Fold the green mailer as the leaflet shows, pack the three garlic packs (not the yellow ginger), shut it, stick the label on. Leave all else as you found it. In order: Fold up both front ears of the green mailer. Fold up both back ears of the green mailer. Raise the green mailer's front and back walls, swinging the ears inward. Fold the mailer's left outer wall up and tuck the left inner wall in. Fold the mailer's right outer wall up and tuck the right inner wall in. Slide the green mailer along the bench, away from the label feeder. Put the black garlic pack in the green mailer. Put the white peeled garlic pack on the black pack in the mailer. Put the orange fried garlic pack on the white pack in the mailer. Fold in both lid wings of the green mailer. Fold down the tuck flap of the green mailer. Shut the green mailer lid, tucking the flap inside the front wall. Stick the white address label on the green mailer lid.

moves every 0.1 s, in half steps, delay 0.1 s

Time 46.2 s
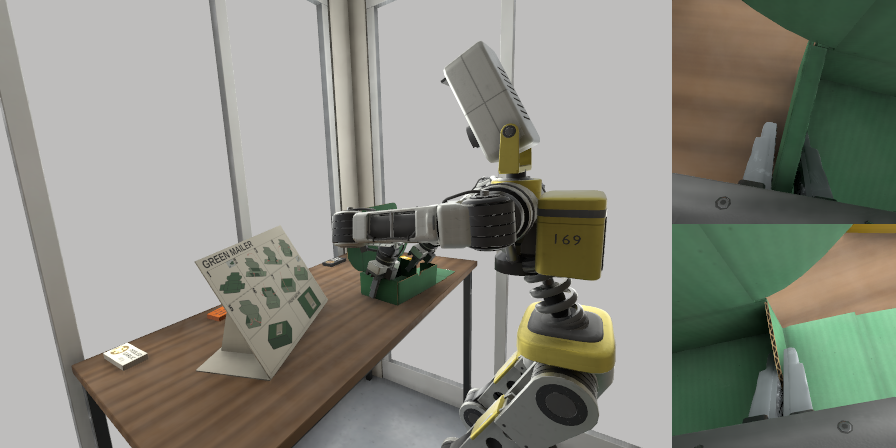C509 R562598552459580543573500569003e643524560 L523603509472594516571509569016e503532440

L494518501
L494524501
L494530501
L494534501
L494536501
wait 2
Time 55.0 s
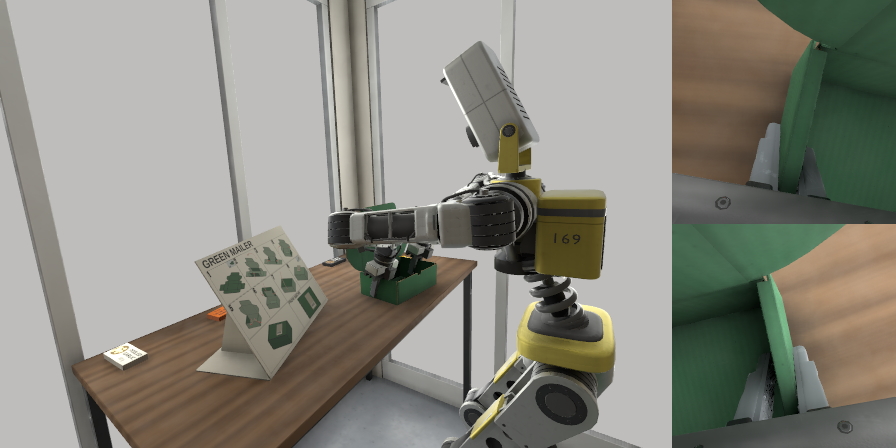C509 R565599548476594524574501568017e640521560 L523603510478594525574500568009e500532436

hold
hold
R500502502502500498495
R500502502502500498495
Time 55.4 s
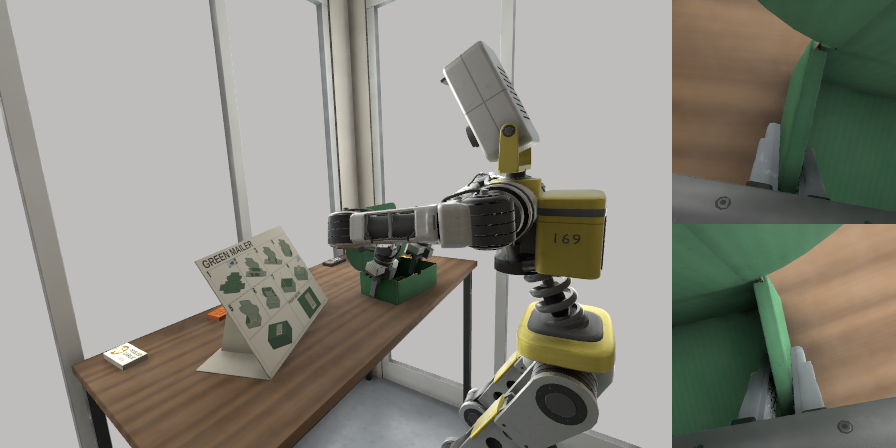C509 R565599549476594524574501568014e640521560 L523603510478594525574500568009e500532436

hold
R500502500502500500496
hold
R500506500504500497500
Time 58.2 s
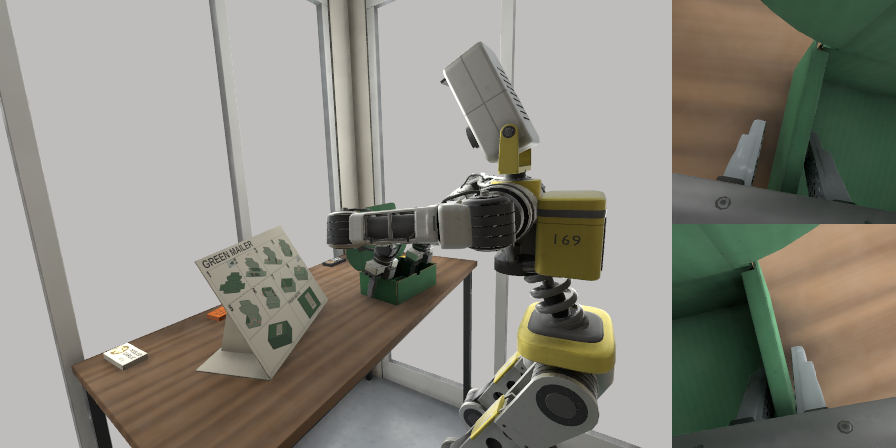C509 R566604549486595530575490566016e633521560 L523601509478594525574499568035e500531435

L507402493
L493396485500500502500
L474404475501500504510
L446414464501502506500
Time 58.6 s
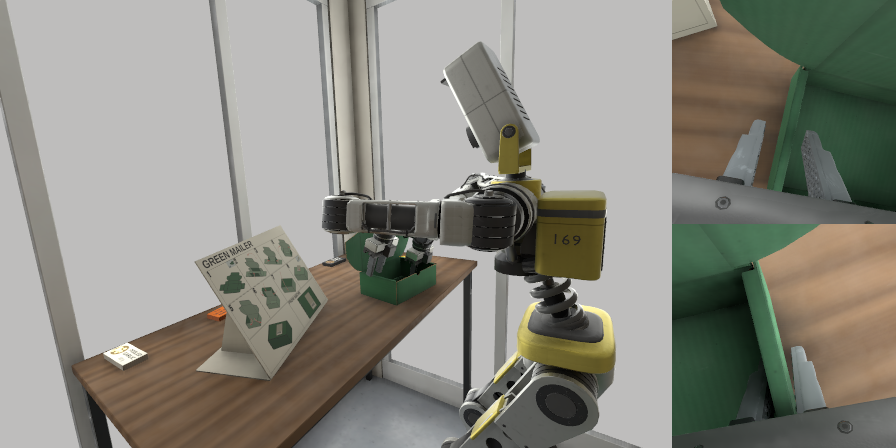C509 R566604549486594530575490566016e633521560 L522580506476594526573500568035e498521432

L423422455500502508509
L412426449500502510500e479460419
L410428449500502510507e485462417
L410428449502502510500
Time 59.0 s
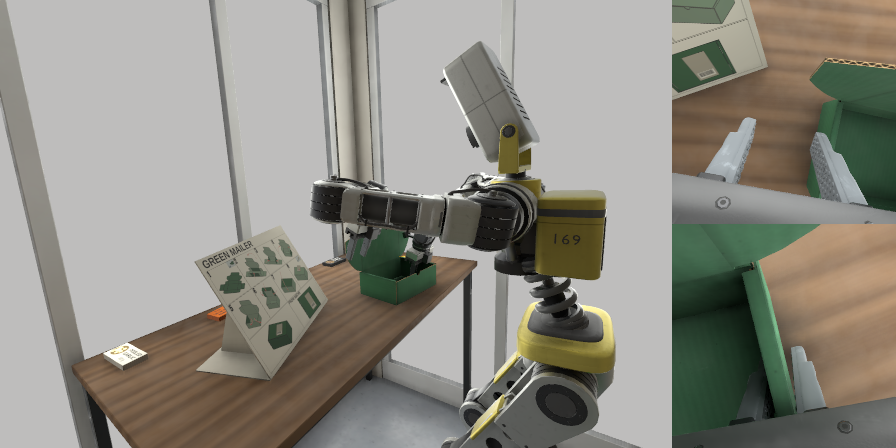C509 R566604549486594530575490565016e633521560 L506563496471592527574504567059e493512418

L410428449500502510507
L409426447500502512500
L410426449500502512507
L410426449502500510500
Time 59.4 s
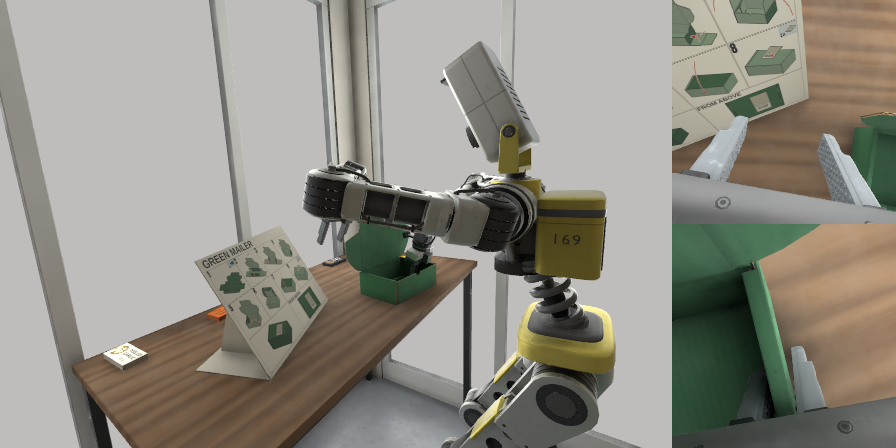C509 R566604549486594530575490565016e633521560 L486547485464589529575509565073e492507401

L412426449502500510507
L412426449500502512500
L410428449500502512507e510484459
L410426449502502510500
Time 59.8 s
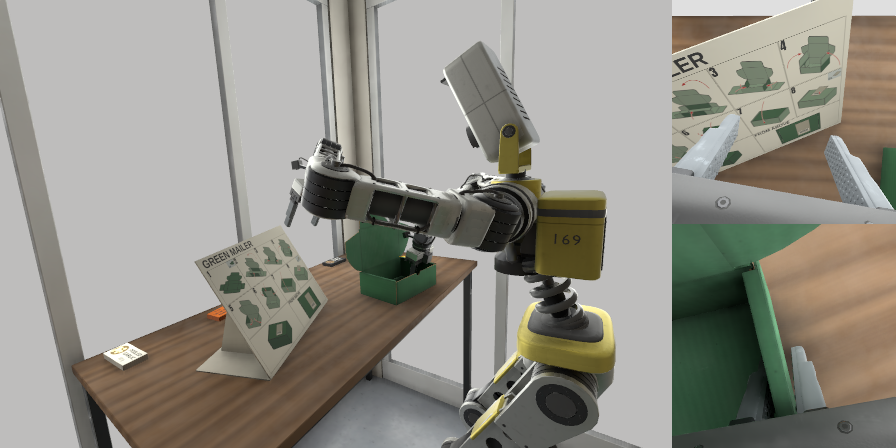C509 R566604549486594530575490565016e633521560 L467531474457585530575515565087e493505389

L410426449502502510507
L410426449500502512500
L410426449500502512507
L410426449500502512500
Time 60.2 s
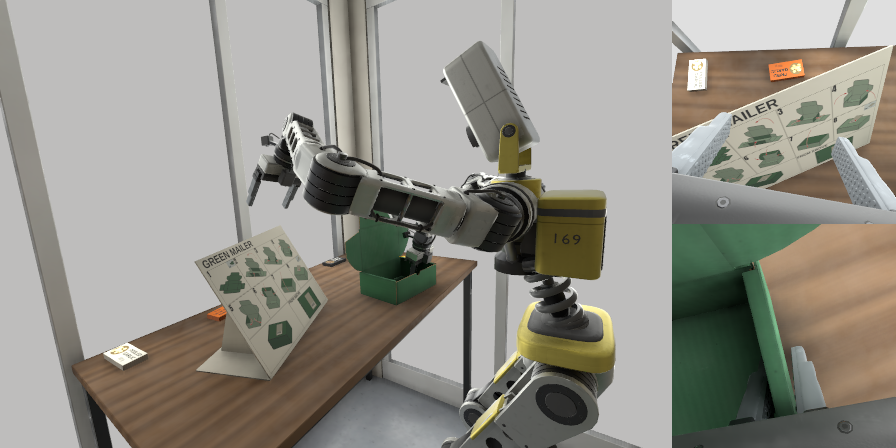C509 R566604549486594530575490565016e633521560 L448515462452581532575520564101e495502383

L412426449502502512506
L415430452502500512500
L422434457500500510503
L440450467500502508500
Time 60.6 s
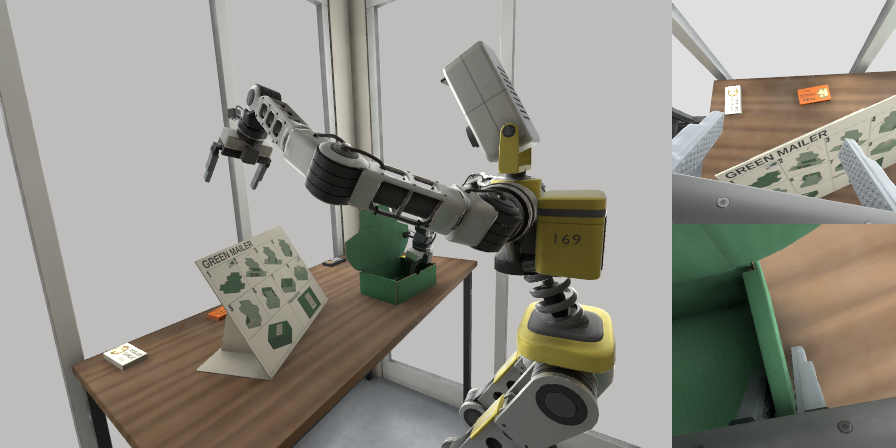C509 R566604549486594530575490565016e633521560 L429499451446577534574524563110e496498385

L463468479
L480486492501500504500
hold
L498502502
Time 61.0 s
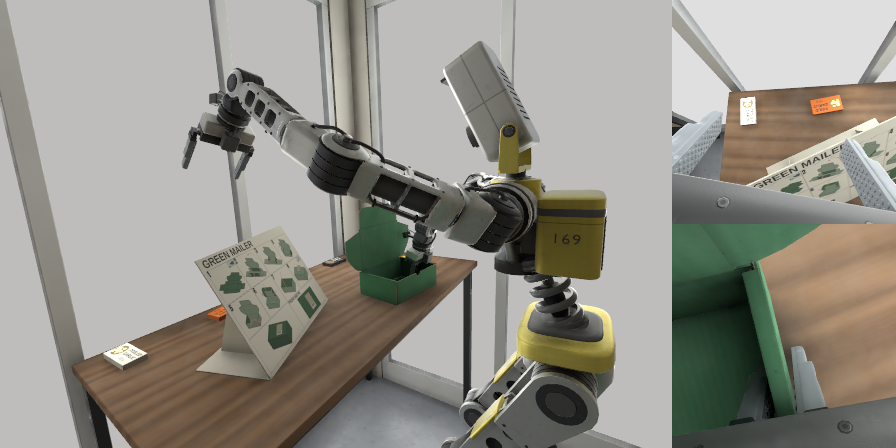C509 R566604549486594530575490565016e633521560 L422493447444575535574526563110e497494390

hold
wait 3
L499502504
hold
hold
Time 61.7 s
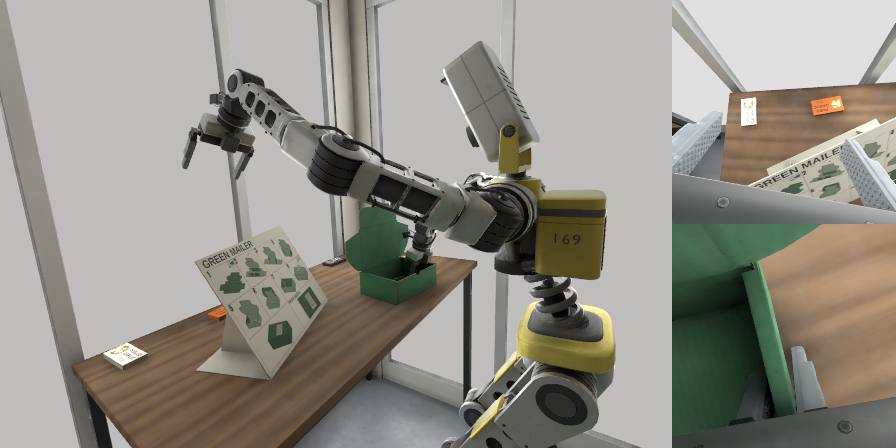C509 R566604549486594530575490565016e633521560 L422493447443575534573526563110e497494390

hold
R496506503498498511506
R490500500491494518500
R485498499495494515506
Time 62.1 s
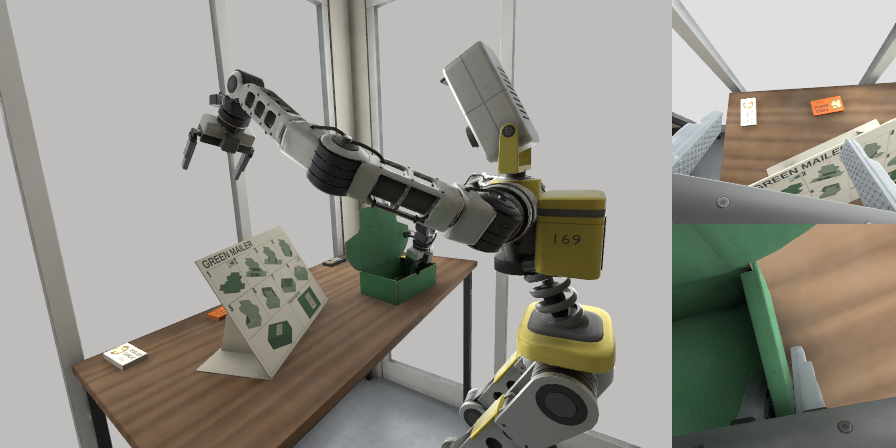C509 R566603549482595527575495566014e634521560 L422493447444575534573526563110e497494390

R481498496500494508506
R464498485501494504506
R446498476502494502506
R437500470502494502500e428496496
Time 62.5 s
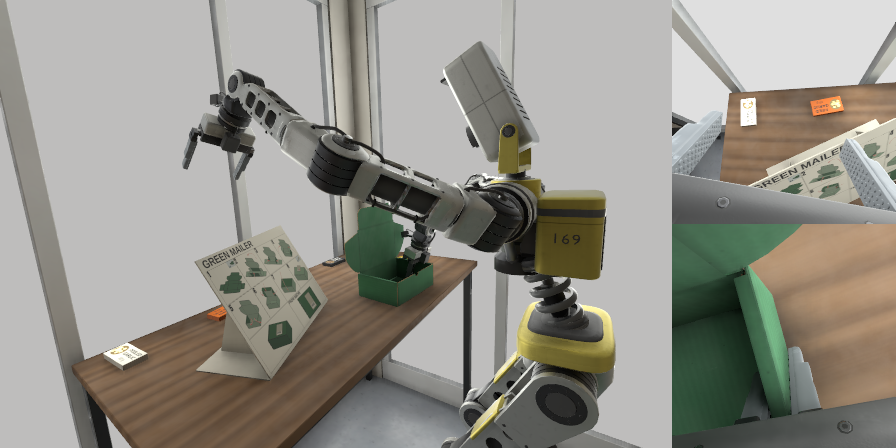C509 R560603547477594524572500569010e635521560 L422493448443575534573527563110e497494390

R435500471502494502500e429494494
R437500474502494502500e435498491
R446502476500494500500e440502488
R464504483
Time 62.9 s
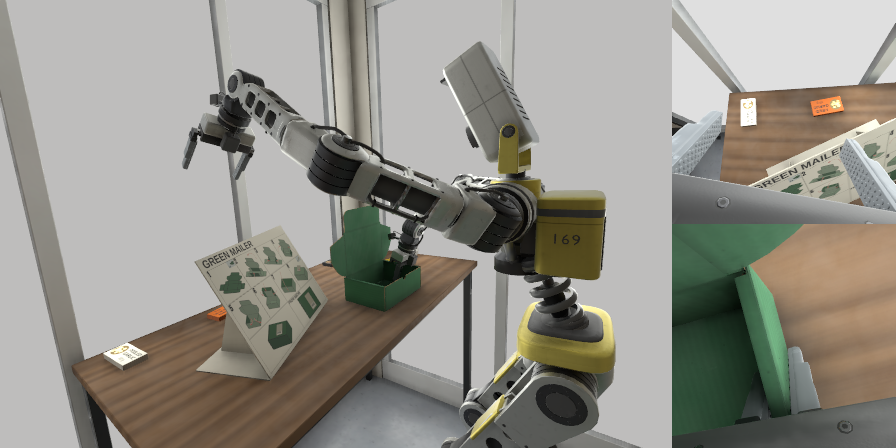C509 R547603541476594523569500572010e619521559 L422493448443575534573526563110e497494390

R482504491502498502500
R493504497 L500500500
hold
hold
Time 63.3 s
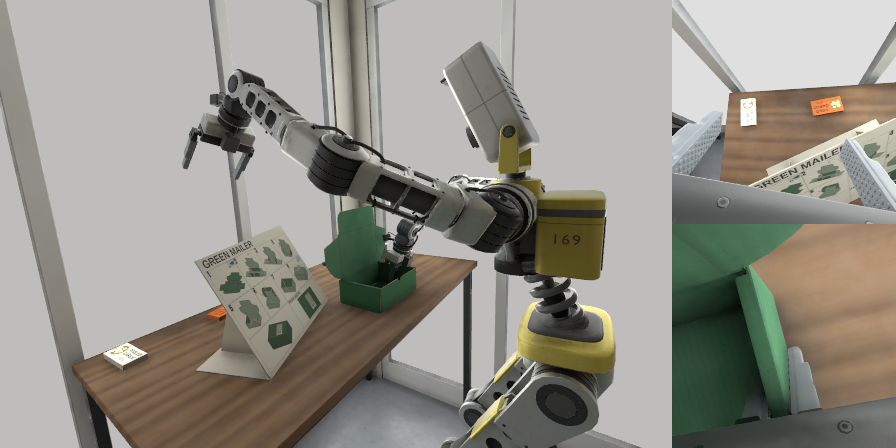C509 R543603539476594522568500574010e614521558 L422493448443575534573527563110e497494390

hold
R500504502502500502510
R500504502502500502504
hold
hold
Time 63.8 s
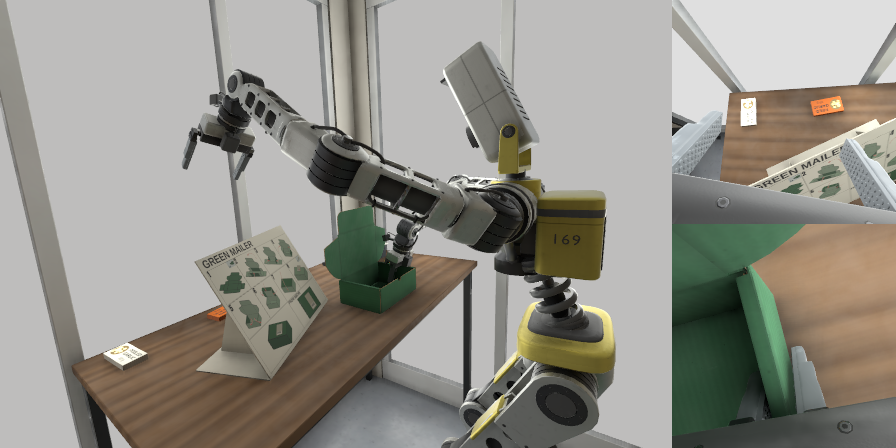C509 R543603539476594522567500574014e614521558 L422493447443575534573526563110e497494390

R502492502502502502521
R504472499
R505440497
R509408494
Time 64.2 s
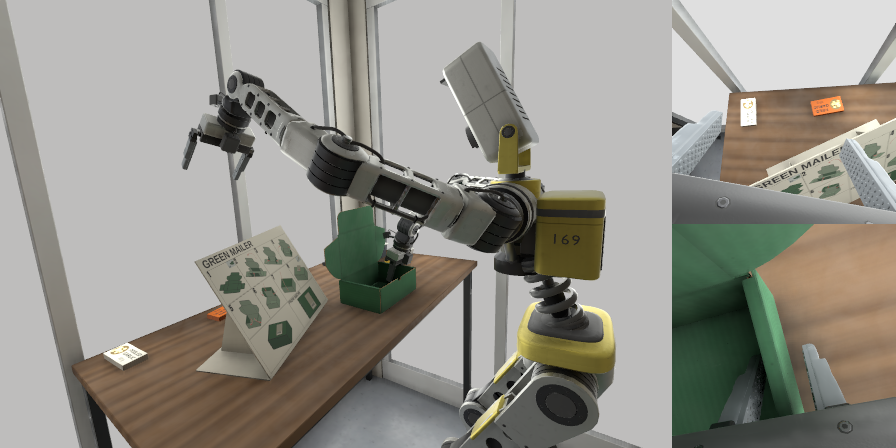C509 R543599538475594523568500573035e615520558 L422493448444575534573526563110e497494390

R513404505e537450503
R521420530
R527450564500502502497
R536478597502502502500
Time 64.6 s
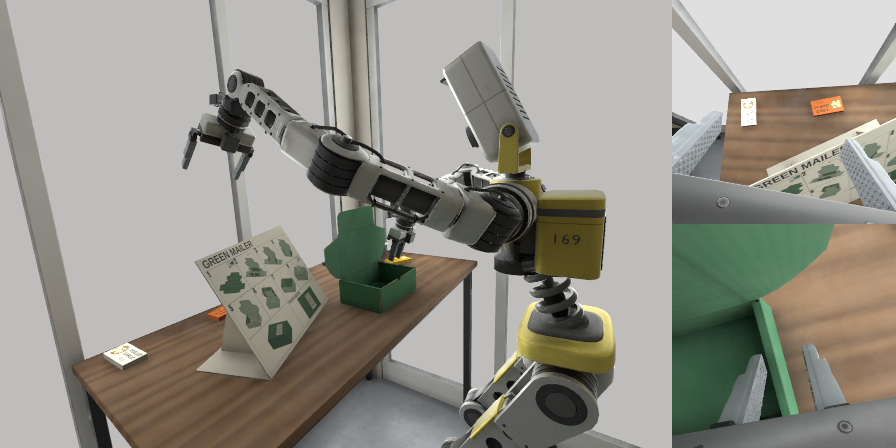C509 R548580545474594524568500573033e626511559 L422493447444575534573526563110e497494390

R539496619502504502500
R538500623502504502500e566514501
R525500621503504504496e547508499
R507498621e512504500
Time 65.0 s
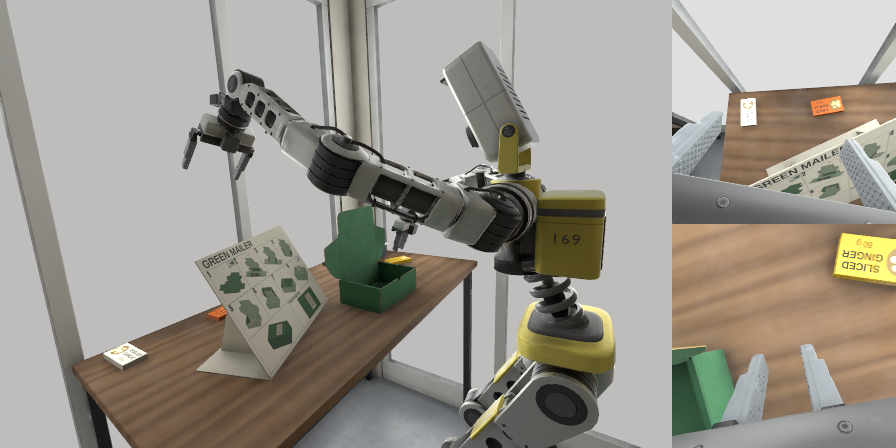C509 R555579567474593525570500572028e638513559 L422493448444575534573526563110e497494390

R483498618502502502500
R463498616504504501500
R448498613505504503497
R443498608
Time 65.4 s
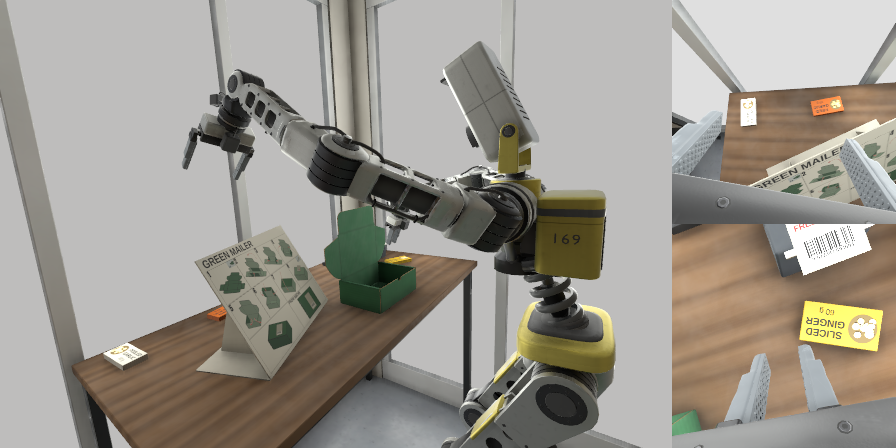C509 R550578593473592528572500570025e636515560 L422493448443575534573527563110e497494390

R449498588502502502500
R463498561502502502500
R478498533
R490500512502500502500
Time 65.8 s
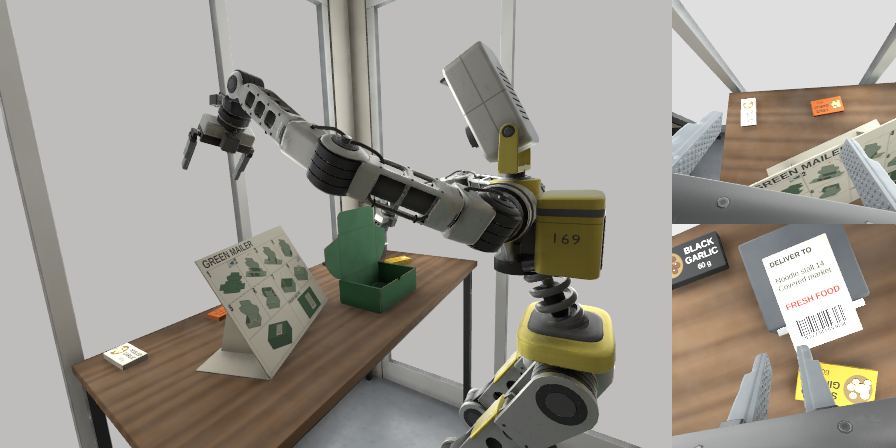C509 R542578610473592529573500569025e620518559 L422493448443575534573526563110e497494390

hold
hold
hold
B504500503
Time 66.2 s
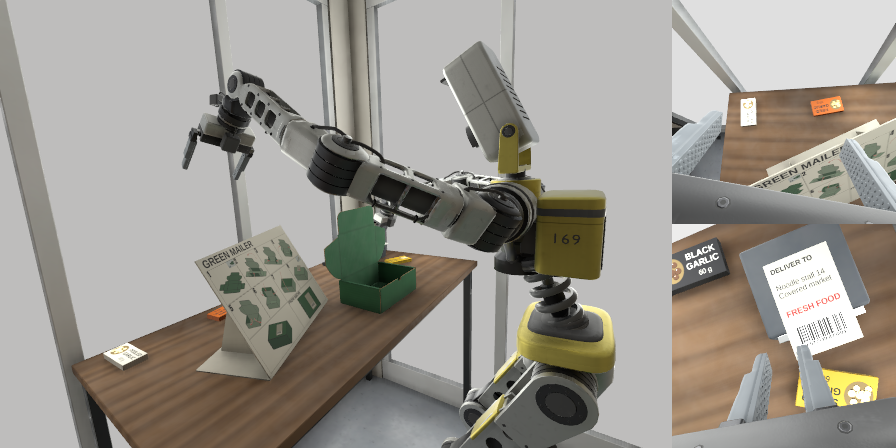C509 R541578610472591530573500569025e618518559 L422493448444575534573526563110e497494390

B516500511
B532501521
R492504502 L494506501 B545501529
L494506499 B552501534
